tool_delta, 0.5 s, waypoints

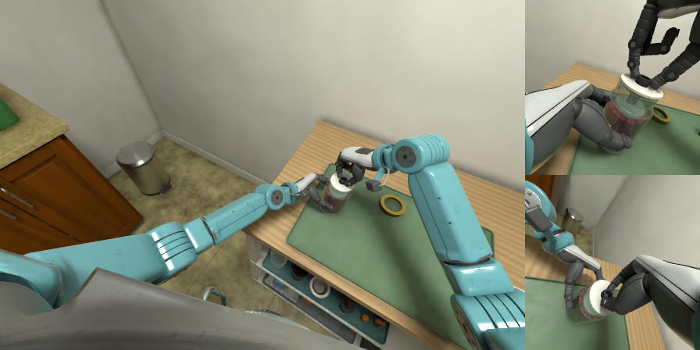R 229 486 362, 0 100 0, -44 0 90, 7, tips 15 31 124, 16 62 125, 7 45 62. L 214 580 367, 84 50 -21, -24 0 -97, 72, tips 15 -5 125, 21 -94 128, 4 -90 126. Base. Camera 641, 0 79 61, 100 0 0

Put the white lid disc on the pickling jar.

R499500502500500500506t501496500i500505500m500500500 L500500501500500500484t501470497i500509501m500509499 B500500500
